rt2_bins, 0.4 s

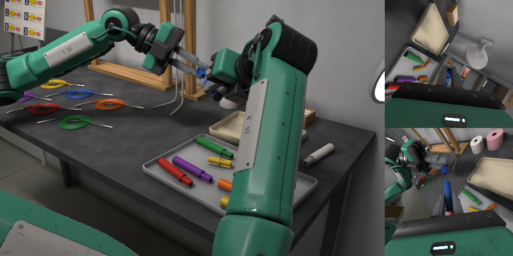R 613 -298 176, 30 79 -54, 68 -57 -45, 18. L 695 -198 175, 36 -82 -45, 35 -33 88, 12. Camera 52 -691 435, 70 56 -45, 62 -78 -1

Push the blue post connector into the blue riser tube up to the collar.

0 133 138 132 131 134 120 255 126 126 128 128 128 128 255
